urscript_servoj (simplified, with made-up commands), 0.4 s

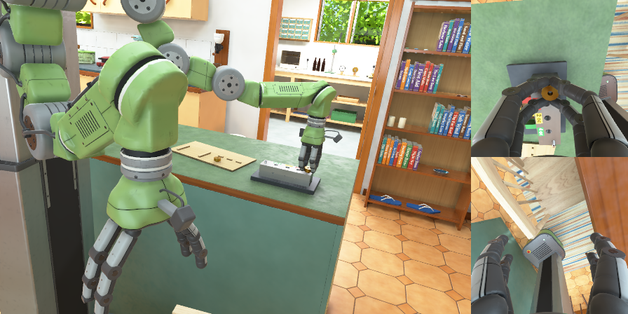R joints 36 -40 71 88 106 164 -162, 329 -371 166, 2 -1 -100, -62 -79 -1, 126, tips 18 -74 147, 18 74 147, -18 74 147, -18 -74 147. L joints 18 26 35 32 142 115 -167, 600 371 81, -1 0 -100, -35 -94 0, 0, tips 20 6 144, 18 -7 145, -18 -8 146, -18 7 146. Torso joints 787. Base. Camera 472 -724 474, -11 94 -33, 99 14 8
right: servoj([0.6274, -0.6895, 1.2446, 1.5287, 1.8528, 2.8669, -2.8269])
right: rq_move(0)
right: set_thumb([0.018, -0.074, 0.147])
right: set_index([0.018, 0.074, 0.147])
right: set_middle([-0.018, 0.074, 0.147])
right: set_ring([-0.018, -0.074, 0.147])
left: servoj([0.3218, 0.4592, 0.6091, 0.5608, 2.4792, 1.9997, -2.9073])
left: rq_move(255)
left: set_thumb([0.020, 0.006, 0.144])
left: set_index([0.018, -0.007, 0.145])
left: set_middle([-0.018, -0.008, 0.146])
left: set_ring([-0.018, 0.007, 0.146])
set_torso([0.787])
set_base([0.000, 0.000, 0.0000])

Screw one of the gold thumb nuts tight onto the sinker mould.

right: servoj([0.6242, -0.6860, 1.2430, 1.5262, 1.8518, 2.8670, -2.8244])
left: servoj([0.3246, 0.4773, 0.5386, 0.6459, 2.4588, 2.0461, -2.2174])
left: rq_move(209)
left: set_thumb([0.018, 0.019, 0.146])
left: set_index([0.018, -0.019, 0.146])
left: set_middle([-0.018, -0.018, 0.146])
left: set_ring([-0.018, 0.019, 0.146])
set_base([0.000, 0.000, -0.0003])
